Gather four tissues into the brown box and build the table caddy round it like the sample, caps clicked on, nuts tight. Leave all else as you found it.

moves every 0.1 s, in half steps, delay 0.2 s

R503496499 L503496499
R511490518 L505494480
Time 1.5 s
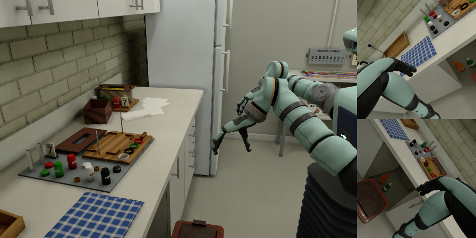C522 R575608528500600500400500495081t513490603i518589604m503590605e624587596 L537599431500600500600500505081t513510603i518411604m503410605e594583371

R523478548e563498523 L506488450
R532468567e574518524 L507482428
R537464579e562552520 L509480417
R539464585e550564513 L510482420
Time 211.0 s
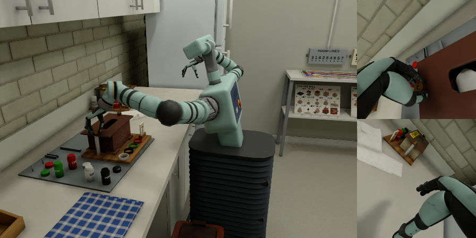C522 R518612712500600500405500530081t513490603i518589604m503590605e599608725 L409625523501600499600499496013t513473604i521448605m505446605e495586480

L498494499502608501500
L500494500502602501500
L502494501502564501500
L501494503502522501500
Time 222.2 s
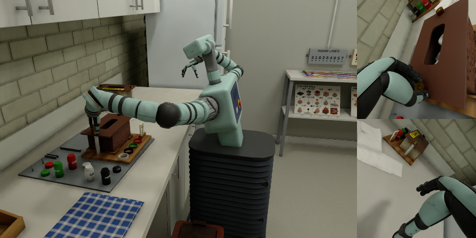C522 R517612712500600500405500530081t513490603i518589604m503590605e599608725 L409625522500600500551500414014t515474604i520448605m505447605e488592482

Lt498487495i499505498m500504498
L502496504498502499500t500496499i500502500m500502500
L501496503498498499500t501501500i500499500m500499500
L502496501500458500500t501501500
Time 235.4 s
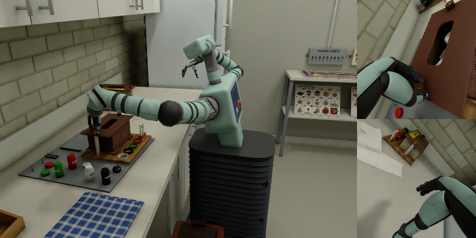C522 R518612712500600500405500530081t513490603i518589604m503590605e599608725 L409625523500600500554500416014t515474604i520449606m505446604e488592482

L502496501500414500500t499501500i500498500m500497500
L503496499499396502500t499501499i500498500m500496500
L502496501499392502500i500498499m500498500
L501498503500392500500m500501500
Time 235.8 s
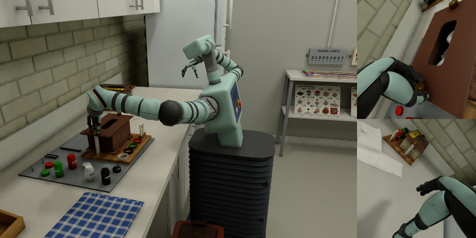C522 R518612712500600500405500530081t513490603i518589604m503590605e599608725 L409625523501600499582499443019t514476604i521446606m505443604e495586480

L500498500500392500500i500498500m500504500
L499496497501390503500t499501501m500503501
L501496498499388502500t499500501i499502500m500498501e425542530
L503496499500390500500t499497501i499505500
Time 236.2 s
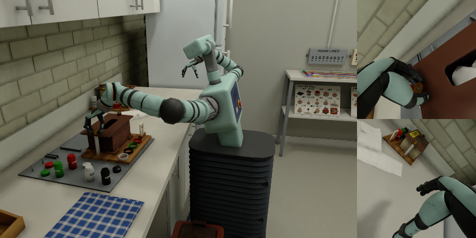C522 R518612712500600500405500530081t513490603i518589604m503590605e599608725 L409625523501600500598499521020t514476604i521444605m505444604e488591482

L502496501498398499500t499496500i500505500
L500496500496436500500t499495500i500500499
L503496499496482500500t500499500i499502500m500501500
L506498497501538498500t502492498i499504499m500504499
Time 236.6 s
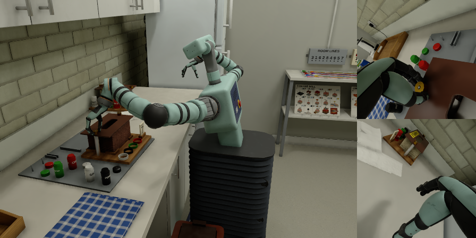C522 R517612712500600500405500530081t513490603i518589604m503590605e599608725 L408625523500600501556499583018t512475605i521447606m505441605e474594491

L505498496501586498500t502489496i499507498m500506498
L502498497500606500500t501488496i499508497
L501496498500610500500t499487495i499509497m500505498
L503496499500612500500t499486495
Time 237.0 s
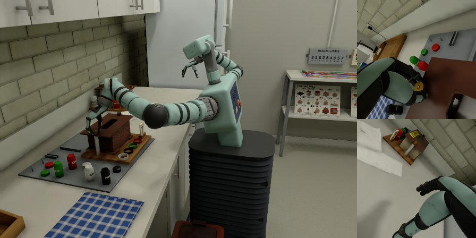C522 R518612712500600500405500530081t513490603i518589604m503590605e599608725 L409625523501600501582499557015t514472604i520447605m506444605e484593484

L501496498502612501500t500484494i498509497m499506498
L499494497503610502500i498510497m499507498
L498494496503610502500t501484494i498509497
L497494498502610501500
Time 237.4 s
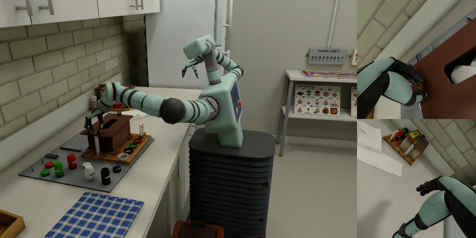C522 R518612712500600500405500530081t513490603i518589604m503590605e599608725 L409625523502600499597498476013t513472604i520448605m505444604e495585480

L498494499502602501500
L497494501503564502500e463528511
Lt498483493m501505498
L499494502501504503500
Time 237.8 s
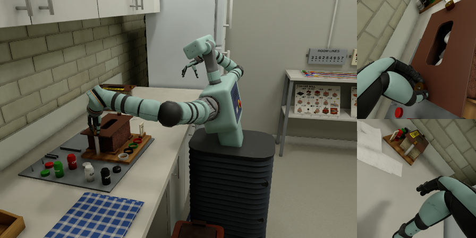C522 R518612712500600500405500530081t513490603i518589604m503590605e599608725 L409625523501600500555499416013t515473604i520448605m505446604e488592482

hold
hold
L499494502500504500500t498487496i499506499m500503499
L499494502500498500500t499495499i500502500m500501500
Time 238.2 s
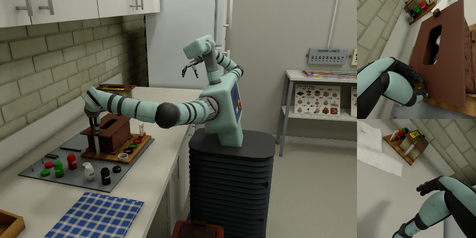C522 R518612712500600500405500530081t513490603i518589604m503590605e599608725 L409625522500600500551500414013t514473604i520448605m506446604e488592482

L500494500500458500500t500501500i500499500m500499500
L502496501500414500500t500501500
L502496501502396501500t500501500i500498500m500498500
L502496501502392501500t501501500i500497500m500498500
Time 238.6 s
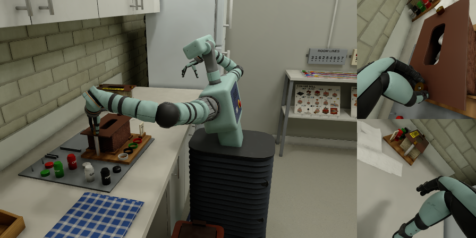C522 R518612712500600500405500530081t513490603i518589604m503590605e599608725 L409625523501600499568499427016t514475604i521447605m506445605e492588481

L502496501500392500500m500498500
L500498500499392502500i499499500m500500499
L499498497499390502500t499500500m500501500
L501496498499388502500t498498500i500503500m500502501
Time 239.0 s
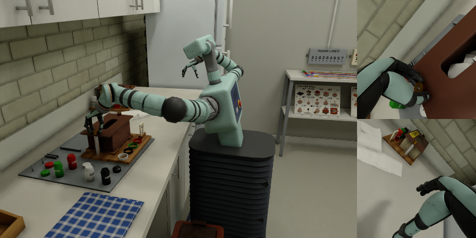C522 R518612712500600500405500530081t513490603i518589604m503590605e599608725 L409625523502600500600498500020t515476604i521445605m506442605e491588481

L503498499500388500500t498496500i500501500m500503501
L500498500497398501500t499496500m500504501
L500496500496436500500m499500500
L503496499498482499500t501494498i499505499m499503498e486490515
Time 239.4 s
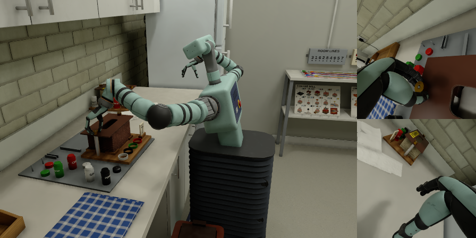C522 R517612712500600500405500530081t513490603i518589604m503590605e599608725 L409625523500600502567499575017t513474605i520446606m506444606e475595489

L505498499501538498500t502487496i499508498m499506497
L504498498501586498500
L504496498500606500500t502487495i499509497m500507497
L503496499500610500500t501485494i498509497
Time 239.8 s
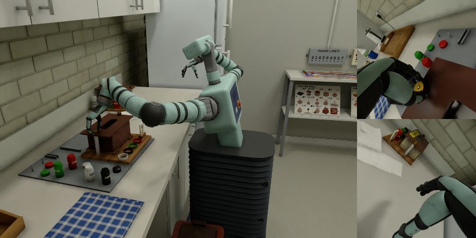C522 R518612712500600500405500530081t513490603i518589604m503590605e599609725 L409625523501600501569499572014t513472604i520446605m505445605e480594486

L503496499500612500500t501484494i498510497m500507497
L502496501502612501500
L500496500502610501500
L500494500502608501500
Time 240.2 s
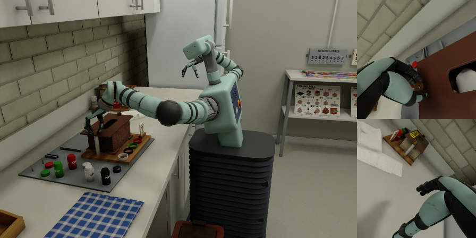C522 R518612712500600500405500530081t513490603i518589604m503590605e599609725 L409625523501600499600499497013t513472604i520447605m504446605e494586480

L500494500502608501500
L499494502502602501500
L501494503502564501500
L501494503502522501500
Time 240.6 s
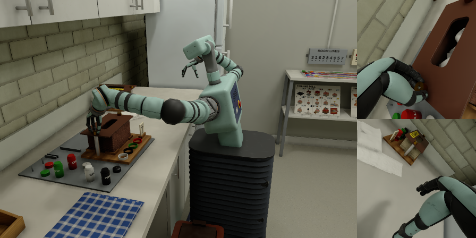C522 R518612712500600500405500530081t513490603i518589604m503590605e599609725 L409625522500600499566499425013t514473604i520447605m504447604e489591481

L503494502500504500500t499482493m501505498
hold
Lt499487496i499507498m500504499
L502494504500502500500t500495499i500502500m500502500
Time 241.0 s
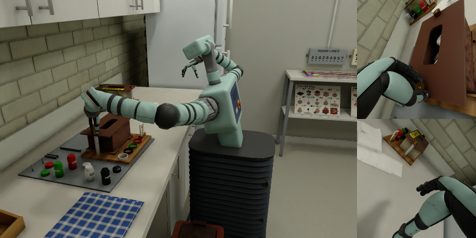C522 R518612712500600500405500530081t513490603i518589604m503590605e599609725 L408625522500600500551500414013t514473604i520448605m505447604e487592482

L502494504500498500500t501500500i500499500m499500500
L502496501498458499500t501501500i500498500m500499500
L503496502498414499500t501501499m500498499
L506496501500396500500t500501500i500497500m500497500
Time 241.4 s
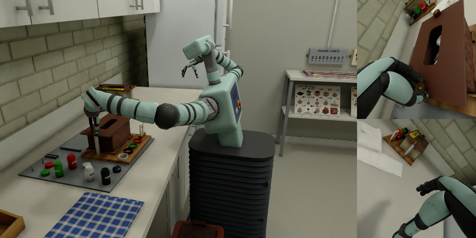C522 R518612711500600500405500530081t513490603i518589604m503590605e599609725 L408625523500600500555500416016t514475605i521447606m504447605e490590481

L504496500500392500500t501499500i500499500m500499500
L502498501500392500500
L500498500499392502500t498497500i499504500m501499501
L500498500499390502500t498495500i499506500m501499500e440540516
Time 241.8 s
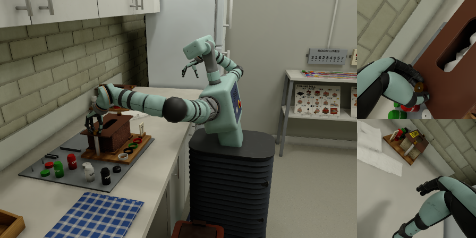C522 R518612712500600500405500530081t513490603i518589604m503590605e599609725 L409625523502600500598498480020t515476605i521444605m505443605e494586481

L499496497499396502500t498495500i499501500
L501496498499434502500t499499500i500502500m500501500
L501496498497480501500t501493497i499505498m500504499
L504498498498538499500t503486495i499508497m500507498
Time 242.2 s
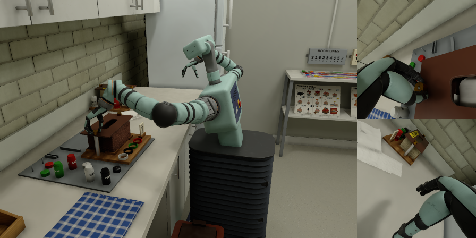C522 R518612712500600500405500530081t513490603i518589604m503590605e599608725 L408625523500600501585500553017t512474605i520447606m505443605e482593484

L504500498501586498500t503489496i499506498m500505498
L504498498501606498500t502488496i499506498
L504496498500610500500t500487496i499508498m500505499
L501496498502610501500t499486495i498510497m500506498
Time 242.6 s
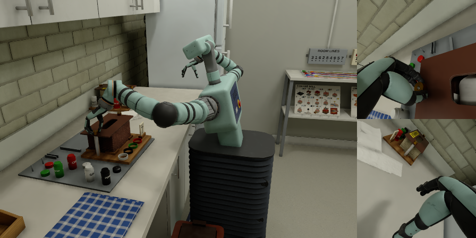C522 R518612712500600500405500530081t513490603i518589604m503590605e599609725 L409625523501600500598499518014t515472604i520447605m505445604e492588481

L498496499502610501500t498485495i498512497m500507498
L499496497502610501500t497484494i498511496
L499496497503602502500t496483494
L498496499503564502500i499509497
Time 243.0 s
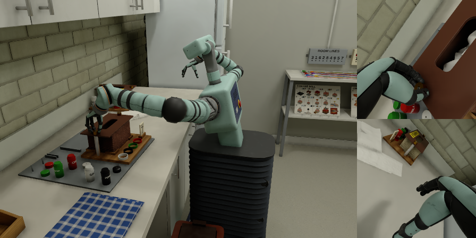C522 R518612712500600500405500530081t513490603i518589604m503590605e599608725 L409625523501600499580498440012t517472604i520449605m505446604e492588481

L500494500502524501500
Lt491484493m500504498
hold
Lt495488496i498506498m500504498
